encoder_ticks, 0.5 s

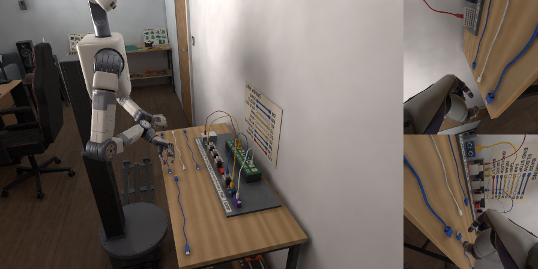R joints -16 22 -54 110 -57 -94 44, 270 -199 69, 2 -71 -70, 100 0 3, 12, tips 15 27 124, 15 66 126, 6 43 74, -10 40 66, -21 39 60. L joints -11 30 -61 110 -50 -98 51, 269 229 60, 2 71 -71, -100 -1 -4, 11, tips 16 -28 125, 15 -66 126, 6 -43 74, -10 -40 66, -22 -39 60. Torso joints 885. Base. Camera 215 -1367 850, 18 86 -48, 97 -22 -4
1866,2296,1430,3296,1402,973,2543,12,15,27,124,15,66,126,6,43,74,-10,40,66,-21,39,60,1926,2388,1357,3301,1483,937,2632,11,16,-28,125,15,-66,126,6,-43,74,-10,-40,66,-22,-39,60,885,0,0,2048

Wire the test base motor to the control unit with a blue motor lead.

1869,2288,1427,3269,1402,984,2560,13,15,27,124,15,66,125,6,43,74,-10,41,65,-21,39,60,1926,2387,1357,3297,1483,940,2635,11,15,-28,125,15,-65,126,6,-43,74,-10,-41,65,-21,-39,60,885,0,0,2048
